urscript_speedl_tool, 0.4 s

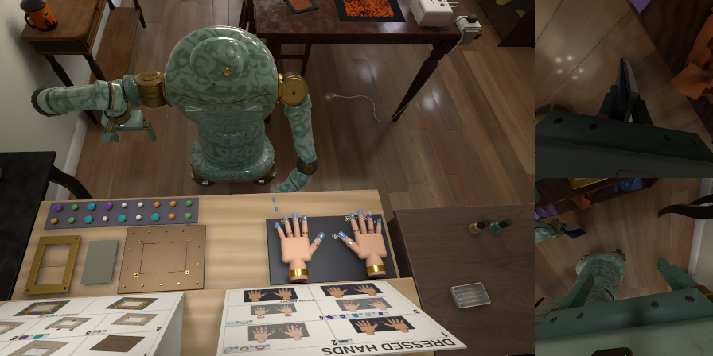R -398 852 595, 1 100 6, -100 1 -6, 110. L 44 1465 520, 0 100 2, -76 1 -65, 25. Base. Camera 1682, 5 88 47, 100 -5 0

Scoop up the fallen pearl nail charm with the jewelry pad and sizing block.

speedl(in_tool([0.000, 0.000, 0.000, 0.00, 0.00, 0.00]), a=5) # right
rq_move(0) # right
speedl(in_tool([0.000, 0.004, 0.005, 0.00, 0.00, 0.00]), a=5) # left
rq_move(207) # left
set_base([0.000, 0.000, 0.000])
